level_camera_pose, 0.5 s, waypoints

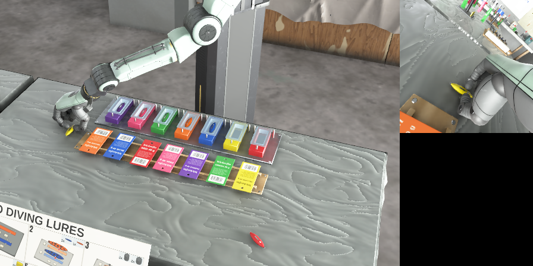R -409 1113 1417, -5 100 2, -95 -5 31, 3, tips 22 38 128, 24 69 130, 8 52 86, -14 48 76. Base. Camera 1113, 1 62 78, 100 -2 0
R398778604495600502405495531003t500500500i500500500m500500500r500500500 B500500500

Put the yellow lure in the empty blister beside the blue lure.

R398775604495600502405494530001t501505498i501496499m500500495r500501495 B499500500
